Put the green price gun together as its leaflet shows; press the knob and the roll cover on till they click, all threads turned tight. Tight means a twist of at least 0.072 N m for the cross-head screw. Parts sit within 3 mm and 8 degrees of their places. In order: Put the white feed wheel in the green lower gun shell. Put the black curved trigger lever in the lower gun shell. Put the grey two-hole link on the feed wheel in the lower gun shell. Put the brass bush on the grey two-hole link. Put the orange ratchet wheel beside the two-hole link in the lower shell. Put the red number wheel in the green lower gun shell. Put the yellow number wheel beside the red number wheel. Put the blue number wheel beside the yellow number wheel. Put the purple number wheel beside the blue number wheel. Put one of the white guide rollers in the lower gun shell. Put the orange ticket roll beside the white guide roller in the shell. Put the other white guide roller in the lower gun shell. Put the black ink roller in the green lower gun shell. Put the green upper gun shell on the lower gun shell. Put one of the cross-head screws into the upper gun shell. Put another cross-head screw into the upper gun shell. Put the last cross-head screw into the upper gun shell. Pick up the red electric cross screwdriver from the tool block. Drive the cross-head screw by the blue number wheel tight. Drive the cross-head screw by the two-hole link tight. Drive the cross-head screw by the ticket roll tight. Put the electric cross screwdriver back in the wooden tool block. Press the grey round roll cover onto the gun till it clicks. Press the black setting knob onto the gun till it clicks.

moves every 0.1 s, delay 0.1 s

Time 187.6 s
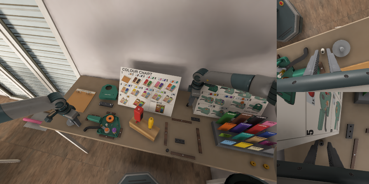C549 R596678379508600497470500405030e632575315 L395685337500600500408500538026e347579278

L500505499
L500503499
hold
L500500499
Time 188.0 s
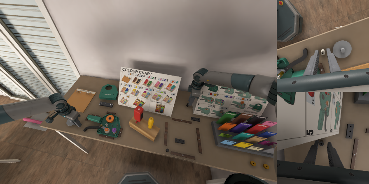C549 R596678379508600497470500405030e632575315 L395686337500600500408500538026e347580278

L500499499500500500474
hold
hold
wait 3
L500485499
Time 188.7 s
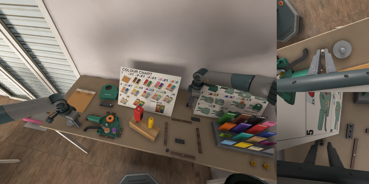C549 R596678379508600497470500405030e632575315 L395686337500600500408500538013e347580278

L502471499
L509456499
L522450498
L541451498500500500500
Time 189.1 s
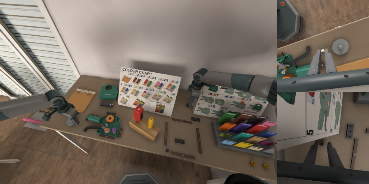C549 R596678379508600497470500405030e632575315 L398674338500600500408500538013e346575277

L558458497e515495530
L571469498e524502541
L577478497e533507549
L580489497e540513552
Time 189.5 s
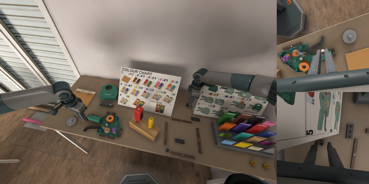C549 R596678379508600497470500405030e632575315 L419662337500600500408500538013e352575289

L580498497e546519551
L576510496e550524547
L569521496e551528540
L551531496e540528526
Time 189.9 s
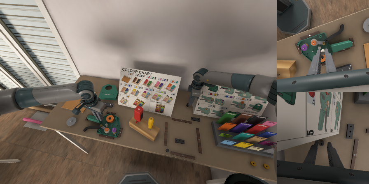C549 R596678379508600497470500405030e631575315 L445665336499600500408499538013e368582305

L532537497
L515534498
L505526498
L501515499
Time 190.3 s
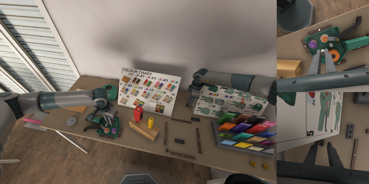C549 R596679379508600497470500405030e631575315 L453676336500600500408500538013e375590308

hold
hold
hold
hold
hold
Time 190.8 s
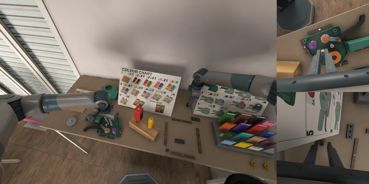C549 R596679379508600497470500405030e631575315 L454678336500600500408500538013e376591308

hold
L498499499
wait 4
L500500499
L500501499
L500502499
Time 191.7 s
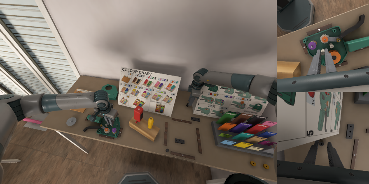C549 R596678379508600497470500405030e631575315 L453678336500600500408500538013e375591308

L499503499
L499503499
L499503499
L500502499
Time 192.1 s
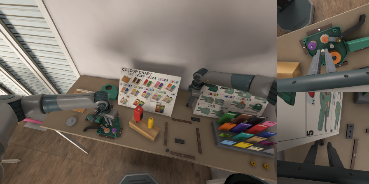C549 R596678379508600497470500405030e631575315 L453679336500600500408500538013e376592308

L500503499
L500504498
L499505498
L499506499
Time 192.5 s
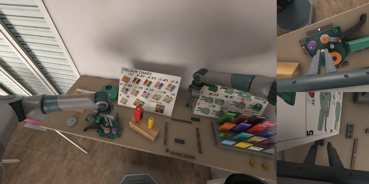C549 R596678379508600497470500405030e631575315 L453681336500600500408500538013e376593308

L499506499
L499507499
L499506499
L499506499
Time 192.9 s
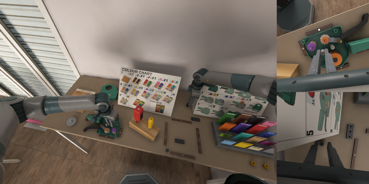C549 R596678379508600497470500405030e631575315 L453683336500600500408500538013e376594307

L499506499
L500506499
L500504499
hold
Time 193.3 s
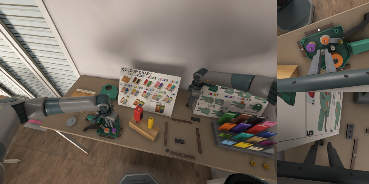C549 R596678379508600497470500405030e631575315 L453685336500600500408500538013e377595307

hold
hold
L499499499500500500510
L499499499500500500505
hold
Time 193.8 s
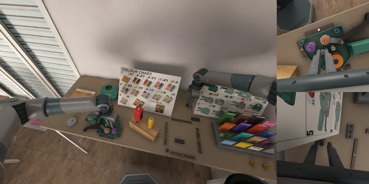C549 R596678379508600497470500405030e631575315 L453686336500600500408500538021e377595307

hold
R499500500 L500495499
R498505502 L500485499
R498509504 L499475499
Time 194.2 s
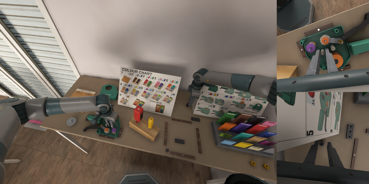C549 R596679379508600497470500405030e631575315 L453685336500600500408500538018e377595307

R498510503 L499468499e494482505
R499509501 L499467499e495481506
R499508499 L499472499
R500509499 L499480499500500500500
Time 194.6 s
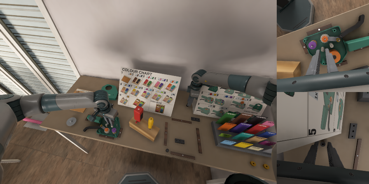C549 R596682381508600497470499405030e629577316 L453675336500600500408500538018e375589308

R500509499
R499508499 L500495499
R499505499
hold
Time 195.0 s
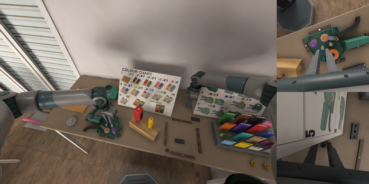C549 R596686381508600497470500405030e628579317 L453671336500600500408500538018e374588309

hold
R500499499501500500470
hold
hold
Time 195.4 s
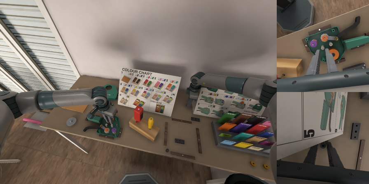C549 R596686381508600498470500405016e628579316 L453671336500600500408500538018e374588309

hold
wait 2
R499485499 L498488505500506500540
R500469499 L495478514500513500540
R500448499 L490471532500521500540
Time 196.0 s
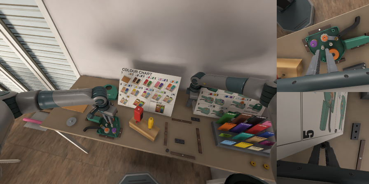C549 R596684381508600498470500405016e630577316 L453669337500600500409500542044e374585309

R500434498499500500500e513467497 L484474548500527500539
R499424499e513463496 L481481563500531500500
R499421499e510463498 L479489570500534500500
R498422498499499500500e508465498 L478497574500535499500
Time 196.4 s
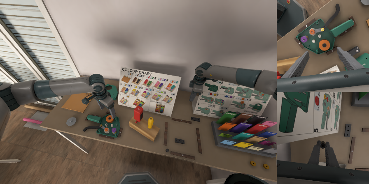C549 R596662381508600498470501405016e635565314 L448662354500600500426500568096e376577314

R495427497499498500500 L477503574501535500500
R482438492499495500500 L477510573501535500500
R466451486499491500500 L477515572502534500500
R449465481499488500500 L478520568502533500500
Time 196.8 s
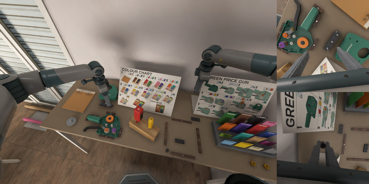C549 R593639379508600498474500404016e637556313 L440663379500600498460502592096e384576320

R436476480499486500500 L479525564502532500500e550511523
R427487481499486500500 L482529553502529500500
R422495483499485500500e463499533 L486531542502525501500
R420502485500485500500e457501536 L491528526502519501500
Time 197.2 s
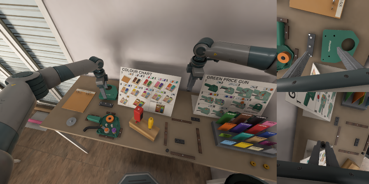C549 R572631373508600499489500401016e629554320 L434672400501600498496502600096e401580327

R420506488500485501500 L495523514502513501500
R420511490500485501500 L497514505
R419513492500485501500 L498507500
R420517492500484500500 L499502498501501500500
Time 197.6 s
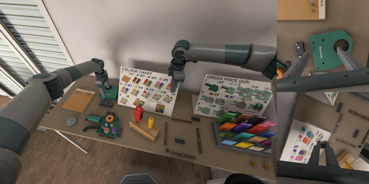C549 R545633369508600500507500400016e612555332 L432678406500600499510501599096e407583328

R421520491500484500500
R422521490500485501500e435516525
R423523486500485501500e434516521
R425523481501485501500e434516517
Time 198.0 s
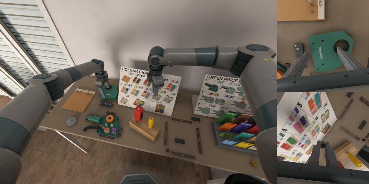C549 R518641367508600501525499403016e590560341 L432679405501600500511500599096e407583328

R427525476501485500500e434518513
R429525471501485501500
R431525467501484501500
R435526462500484501500
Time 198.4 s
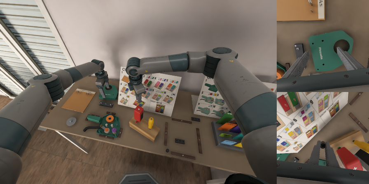C549 R493649359508600503542500409016e568567345 L432679405501600500511500599096e407584328

R438528458500485501500
R442531456500485501500
R447535456500485501500
R459538463500487500500
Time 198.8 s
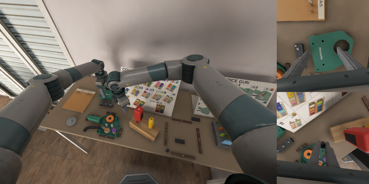C549 R473660345507600504558499419016e549575343 L432679405501600500511500599096e407584328

R472539473501489500500
R486534484
R495526492e492514494
R499515497500499501500
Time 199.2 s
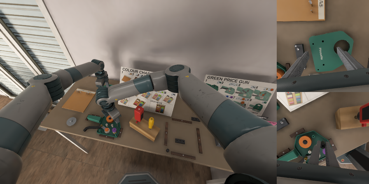C549 R463673336507600505567499426016e540583340 L433679406501600500511500599096e408584328

R501507498
hold
hold
hold
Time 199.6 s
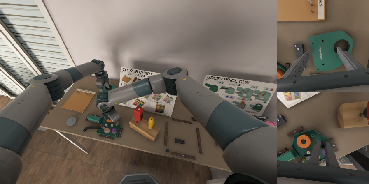C549 R463676336506600505567500426016e540584339 L432680406501600500511500599096e408584328

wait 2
R502499500 L503498498
R503499500
hold
R502499499 L502498499
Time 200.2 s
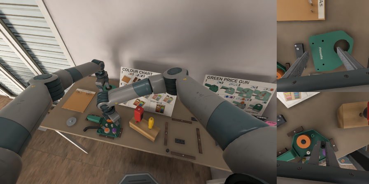C549 R463676336506600505567500426016e540584339 L433680405501600500511500599096e408584328

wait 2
L501498498
hold
R501500498
R502501498
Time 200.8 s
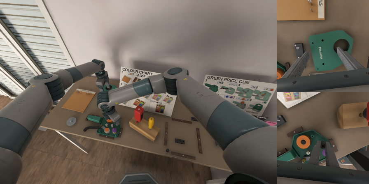C549 R463676336506600505567500426016e540584339 L433679406501600500511500599096e408584328

R502502498
R502502499
R501502499
R501502499
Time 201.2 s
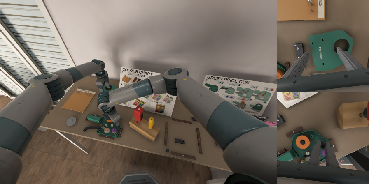C549 R463677336506600505567500426016e540585339 L433679406501600500511500599096e408584328

R501502499
R501503499
R501504499
R501505499
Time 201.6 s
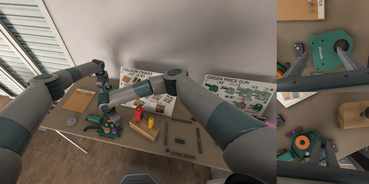C549 R463678336506600505567500426016e540585339 L433679406501600500511500599096e408584328

R501506499
R501506499
R501506499
R501506499
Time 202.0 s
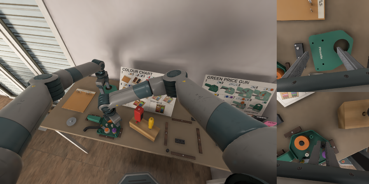C549 R463680336506600505567499426016e540587338 L433679406501600500511500599096e408584328

R501506499
R501506499
R501506499
R501507499
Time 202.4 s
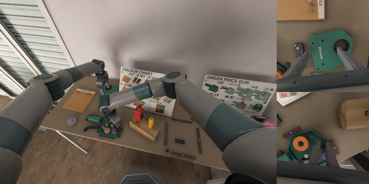C549 R463683336506600505567500426016e540588338 L433679406501600500511500599096e408584328

R501507499
R501505499
R501503499
hold
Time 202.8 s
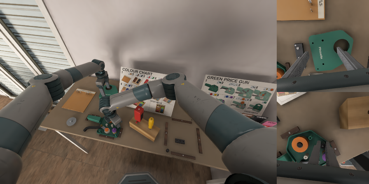C549 R463685336506600505567500426016e539590337 L433679406501600500511500599096e408584328

hold
hold
R501499499500500500510
R501499499500500500506
hold
